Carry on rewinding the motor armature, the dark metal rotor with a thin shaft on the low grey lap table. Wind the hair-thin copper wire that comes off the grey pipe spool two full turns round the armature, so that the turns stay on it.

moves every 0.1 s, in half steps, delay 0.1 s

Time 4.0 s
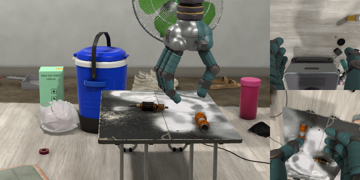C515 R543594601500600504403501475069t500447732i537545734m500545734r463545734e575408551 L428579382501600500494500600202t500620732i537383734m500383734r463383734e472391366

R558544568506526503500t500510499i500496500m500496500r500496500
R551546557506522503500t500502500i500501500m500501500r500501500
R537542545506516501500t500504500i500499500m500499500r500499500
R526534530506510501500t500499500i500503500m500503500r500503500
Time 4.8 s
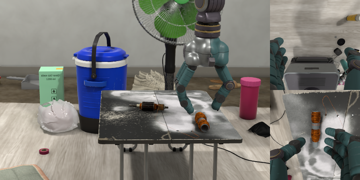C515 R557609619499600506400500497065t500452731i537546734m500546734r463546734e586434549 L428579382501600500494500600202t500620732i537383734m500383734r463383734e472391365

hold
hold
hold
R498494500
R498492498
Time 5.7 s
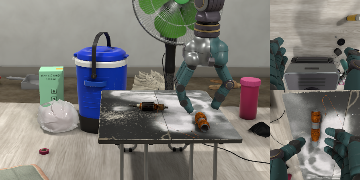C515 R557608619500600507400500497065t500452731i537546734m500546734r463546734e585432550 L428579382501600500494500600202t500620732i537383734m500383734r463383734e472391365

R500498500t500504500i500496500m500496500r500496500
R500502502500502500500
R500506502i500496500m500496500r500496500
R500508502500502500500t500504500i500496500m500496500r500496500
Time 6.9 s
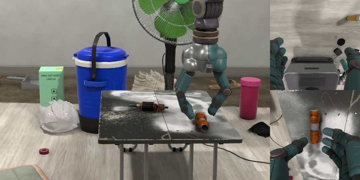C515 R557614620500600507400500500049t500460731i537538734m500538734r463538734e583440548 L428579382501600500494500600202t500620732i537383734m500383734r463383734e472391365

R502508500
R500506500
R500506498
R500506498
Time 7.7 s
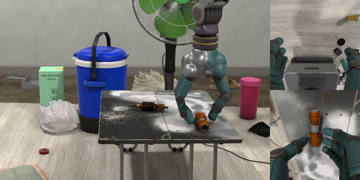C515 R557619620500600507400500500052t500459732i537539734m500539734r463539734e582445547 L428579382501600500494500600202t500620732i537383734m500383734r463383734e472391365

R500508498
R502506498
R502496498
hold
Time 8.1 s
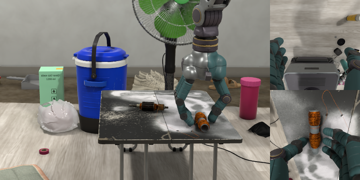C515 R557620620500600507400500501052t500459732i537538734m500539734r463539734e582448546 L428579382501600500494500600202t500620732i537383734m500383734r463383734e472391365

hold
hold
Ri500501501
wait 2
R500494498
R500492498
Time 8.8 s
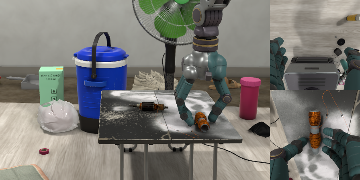C515 R557620620500600507400500500052t500459732i537539735m500539734r463539734e582447546 L428579382501600500494500600202t500620732i537383734m500383734r463383734e472391365

hold
hold
Ri500500499
hold
hold
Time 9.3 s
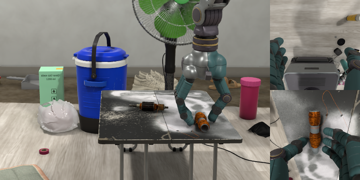C515 R557619620500600507400500500052t500459732i537539734m500539734r463539734e582446546 L428579382501600500494500600202t500620732i537383734m500383734r463383734e472391365

hold
R502496498
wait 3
Rt500505500i500495500m500495500r500495500
Rt500511500i500490500m500489500r500489500
Rt500512500i500489500m500488500r500488500
Rt500501500i500500501m500499500r500499500
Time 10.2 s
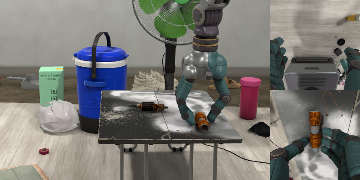C515 R557620620500600507400500500039t500465732i537533734m500532735r463532735e582446546 L428579382501600500494500600202t500620732i537383734m500383734r463383734e472391365

Rt500504498i500500499m500499499r500500499
Rt500509496i500498499m500496498r500498499
Rt500517495i500491498m500490498r500492498
Rt500514495
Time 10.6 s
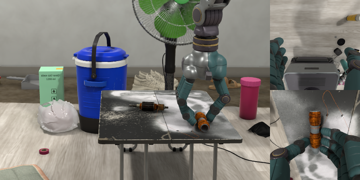C515 R557620620500600507400500500033t500470730i537530734m500532734r463529734e582446546 L428579382501600500494500600202t500620732i537383734m500383734r463383734e472391365

Rt500512497m500488497r500494499
Rm500487496r500494498
hold
hold
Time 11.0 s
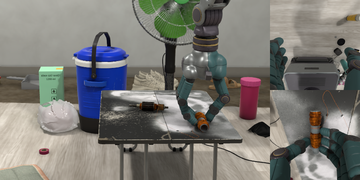C515 R557620620500600507400500500032t500471731i537528734m500531735r463527734e582446546 L428579382501600500494500600202t500620732i537383734m500383734r463383734e472391365

R501494496500502500500
R501494490500506500500
R500494482500508500500
R501492474500508500500
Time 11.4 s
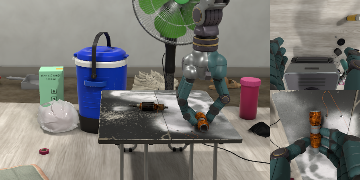C515 R557619619501600507400500503032t500471731i537527734m500531735r463526733e582446547 L428579382501600500494500600202t500620732i537383734m500383734r463383734e472391365

R500492470500508500500
R500494470500508500500
R500496470498508500500
R501494474498506500500
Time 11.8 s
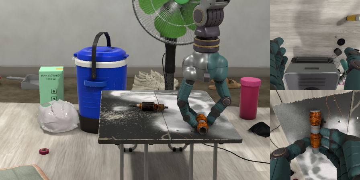C515 R557619613501600508400500509032t500471731i537527734m500531735r463526733e581440548 L428579382501600500494500600202t500620732i537383734m500383734r463383734e472391365

R501496480498506500500
R502498484500506500500
R501496492500506500500
hold
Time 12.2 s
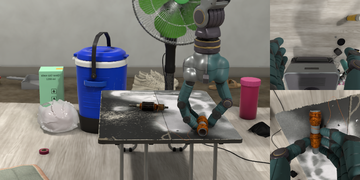C515 R557619609501600508401500514032t500471731i537527734m500531735r463526733e580437549 L428579382501600500494500600202t500620732i537383734m500383734r463383734e472391365

hold
hold
Rt500506498i500498499m500494498r500498499
R500494498t500499500i500499500m500499500r500500501
Ri500501500m500501500r500501500
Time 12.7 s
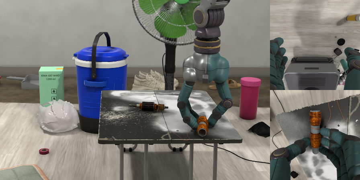C515 R557619609501600507401500515033t500470731i537527734m500531735r463526733e580437549 L428579382501600500494500600202t500620732i537383734m500383734r463383734e472391365

Rt500499500i500502500m500502500r500502500
Rt500499500i500503500m500502500r500503500
Rt500498500i500503500m500503500r500503500
Rt500490500i500509500m500507499r500509500
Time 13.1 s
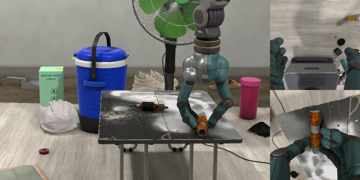C515 R557619609501600507401500515037t500468731i537530734m500534735r463529734e580437549 L428579382501600500494500600202t500620732i537383734m500383734r463383734e472391365

Rt500485500i500514500m500512499r500514500
Rt500482501i500518501m500516500r500518501
Rt500487500m500511500r500514501
Rt500492500
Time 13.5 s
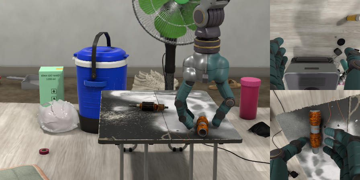C515 R557619609501600507401500515066t500453732i537546734m500547735r463545734e580437549 L428579382501600500494500600202t500620732i537383734m500383734r463383734e472391365

hold
hold
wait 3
R500486500
R498470502
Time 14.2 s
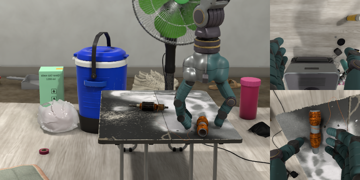C515 R557619609501600507401500515075t500447732i537550735m500551734r463550735e580437549 L428579382501600500494500600202t500620732i537383734m500383734r463383734e472391365

R495448507
R488432515500500500500
R478428529506502499500
R467436540510504499500
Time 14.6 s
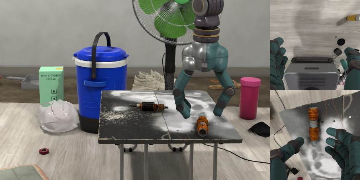C515 R556609611501600509401500515075t500447732i537550735m500551734r463550735e579428550 L428579382501600500494500600202t500620732i537383734m500383734r463383734e472391365

R460452547516504498500
R457464555523506497500
R452476556527508497500
R450482560529508498500
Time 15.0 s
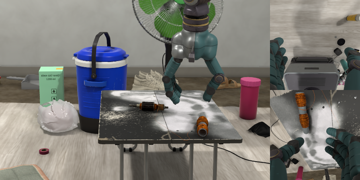C515 R547600622502598522402498519075t500447732i537550735m500551734r463550735e567418551 L428579382501600500494500600202t500620732i537383734m500383734r463383734e472391365

R452490560531508498500
R450494560533508496500
R450498562535508496500
R447502564535508496500
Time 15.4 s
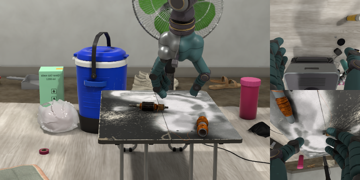C515 R537599635504591540403493524075t500447732i537550735m500551734r463550735e543421545 L428579382500600500494500600202t500620732i537383734m500383734r463383734e472391366

R449506564535508496500
R447510564534506498500
R448514562534506498500
R448520558533504498500
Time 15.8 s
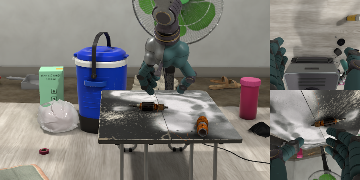C515 R529600647506583556405488528075t500447732i537550735m500551734r463550735e521439532 L428579382500600500494500600202t500620732i537383734m500383734r463383734e472390366

R447522550530504500500
R458522541526502499500 L502496500
R470520532520500499500
R479518521516500500500
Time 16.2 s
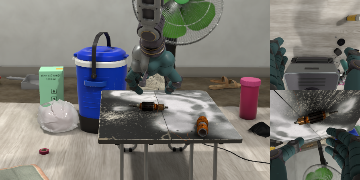C515 R518604661508571570406482529075t500447732i537550735m500551734r463550735e518463520 L428579382500600500494500600202t500620732i537383734m500383734r463383734e472390366

R487514510
hold
R502498498 L500498498
R502496496504496501500
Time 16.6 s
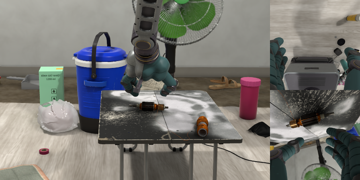C515 R514607663509568573406481529075t500447732i537550735m500551734r463550735e525475517 L428579382501600500494500600202t500620732i537383734m500383734r463383734e472390365

R504494499 L502498500
R502496498 L502496500
hold
hold
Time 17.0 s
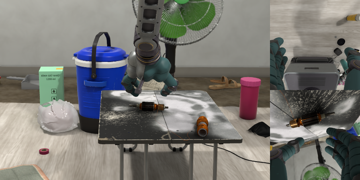C515 R514607663508567574406480527075t500447732i537550735m500551734r463550735e525476516 L428579382501600500494500600202t500620732i537383734m500383734r463383734e472391366

R501498494
R499506490
R500514486
R500516484500502500500
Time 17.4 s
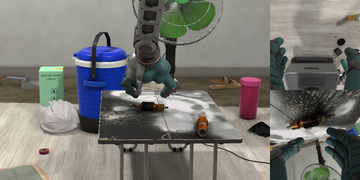C515 R514609662508567574406481528075t500447732i537550735m500551734r463550735e525477516 L428579382501600500494500600202t500620732i537383734m500383734r463383734e472390366

R498512484
R498508486
R500504482500498502500
R501500480500494502500
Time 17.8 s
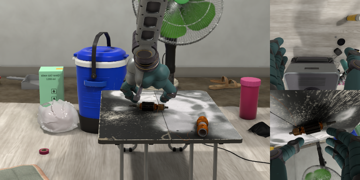C515 R514613660508567574406481529075t500447732i537550735m500551734r463550735e528480514 L428579382501600500494500600202t500620732i537383734m500383734r463383734e472390366

R502498488501488508500
R508504497500482514500
R512504500500478516500
R507500493498478514500 L502496500
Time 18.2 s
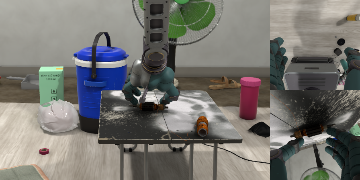C515 R514614658496567574405474519075t500447732i537550735m500551734r463550735e523480511 L428579382501600500494500600202t500620732i537383734m500383734r463383734e472390366

R502496484491484509500
R499496480484492502500e503452541
R489496472482496496500e493446535 L500496498
R485500464485498488500e480458518
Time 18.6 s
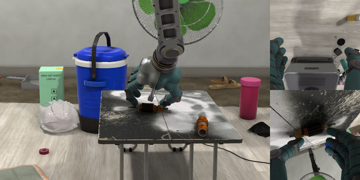C515 R514614655485571569405470511075t500447732i537550735m500551734r463550735e523476514 L428579382501600500494500600202t500620732i537383734m500383734r463383734e472390366

R485500462491498489500e474474501
R492502465495496491500e477490491
R497498473499494496500e483498490
R501496480498494498500e491500491
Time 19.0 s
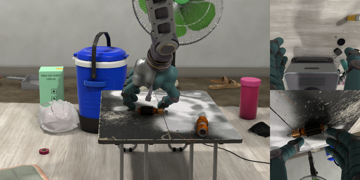C515 R512616648488575565403477509075t500447732i537550735m500551734r463550735e516471513 L428579382501600500494500600202t500620732i537383734m500383734r463383734e472390366

R500494488e499502496
Re504502502
L502498500
L502498500
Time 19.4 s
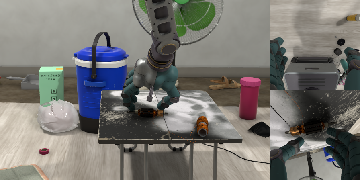C515 R511615646487576564403478507075t500447732i537550735m500551734r463550735e514471512 L428579382501600500494500600202t500620732i537383734m500383734r463383734e472390366

hold
hold
hold
hold
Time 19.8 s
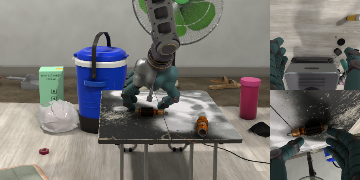C515 R511615646488576564403478507075t500447732i537550735m500551734r463550735e514471512 L428579382501600500494500600202t500620732i537383734m500383734r463383734e472390366

hold
hold
hold
hold
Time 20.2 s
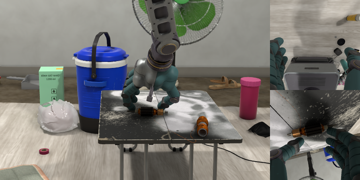C515 R511615646488576564403478507075t500447732i537550735m500551734r463550735e514471512 L428579382501600500494500600202t500620732i537383734m500383734r463383734e472391366

hold
R500478498t500496500i500504500m500503500r500504500
R501462496500502500500t500493500i500507500m500506500r500507500
R499458492498510500500i500506500
R500470486494522501500
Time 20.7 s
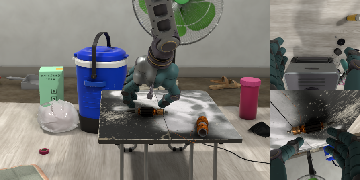C515 R512612646488576564403478508080t500445732i537553735m500553734r463553735e511468511 L428579382501600500494500600202t500620732i537383734m500383734r463383734e472391366

R498478486492528501500
R496486483490530501500
R496490483490532499500
R498490484492532499500
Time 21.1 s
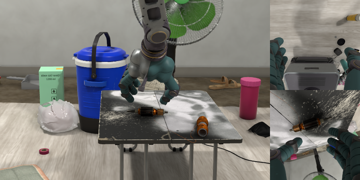C515 R512608643498578562406477526087t500441732i537556735m500556734r463556735e507457514 L428579382501600500494500600202t500620732i537383734m500383734r463383734e472391366

R496492483492532501500
R498494482492532501500
R498494486494530501500
R498498484496530501500
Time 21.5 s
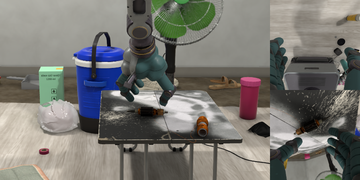C515 R512608640513581558415479548087t500441732i537556735m500556734r463557735e510450520 L428579382501600500494500600202t500620732i537383734m500383734r463383734e472391366

R500502484496532499500
R500508484498530500500
R502518486498522500500
R502530488500512502500
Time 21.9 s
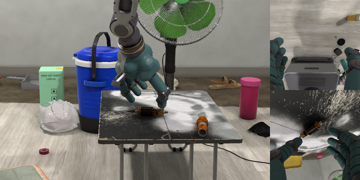C515 R512609637526582552428481567087t500441732i537556735m500556734r463557735e514454522 L428579382501600500494500600202t500620732i537383734m500383734r463383734e472390366

R503528494
R501522496
R500508498502492500500
R501500496500486500500
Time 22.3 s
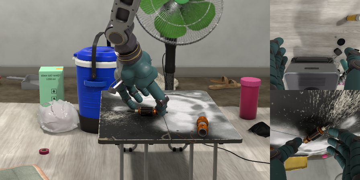C515 R512615636529582549432481571087t500441732i537556735m500556734r463557735e520464521 L428579382501600500494500600202t500620732i537383734m500383734r463383734e472390366

R501494492500478502500
R503494490500472502500
R504494488500470500500
R505496491500472500500
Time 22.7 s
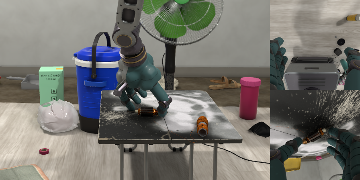C515 R512616635521582553422481560087t500441732i537557735m500556734r463557735e515458520 L428579382501600500494500600202t500620732i537383734m500383734r463383734e472390366

R503496490500472500500
R505496491500472498500
R505494491500476498500
R505494493500480500500
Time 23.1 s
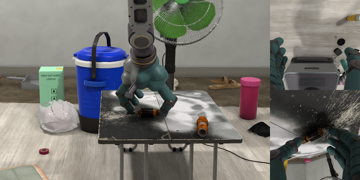C515 R512616634509582557411481542087t500441732i537557735m500556734r463557735e508455517 L428579382501600500494500600202t500620732i537383734m500383734r463383734e472390366

R504496497500486500500
R502498496500490498500
hold
R501496496502498500500
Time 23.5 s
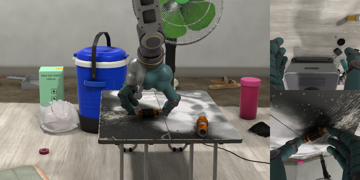C515 R513616633502582557407481532087t500441732i537557735m500556734r463557735e506456515 L428579382501600500494500600202t500620732i537383734m500383734r463383734e472390366

hold
hold
R502494500
hold
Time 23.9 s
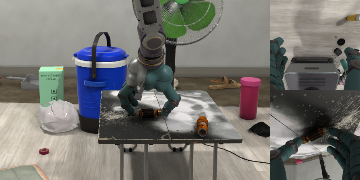C515 R513616632501582557407480530087t500441732i537557735m500556734r463557735e505457513 L428579382501600500494500600202t500620732i537383734m500383734r463383734e472390366

hold
R502496498500494500500
R502496496500488500500
R505496495500482500500e498520486
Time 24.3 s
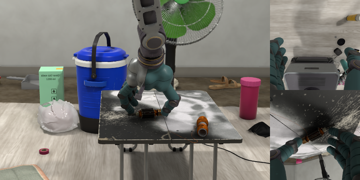C515 R513616633501582557407481530087t500441732i537557735m500556734r463557735e505458513 L428579382501600500494500600202t500620732i537383734m500383734r463383734e472390366

R503496494500478500500
R503496494500480500500
R502492496502486500500
R500480500502492500500
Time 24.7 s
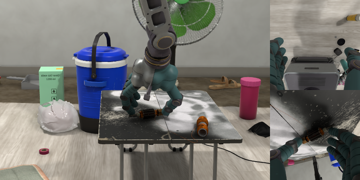C515 R513616632493582556403481515087t500441732i537557735m500556734r463557735e504461510 L428579382501600500494500600202t500620732i537383734m500383734r463383734e472390366

R500466502
R495460509500494500500e495480507
R492466515498490500500e504484513
R489478525498482500500e521498521
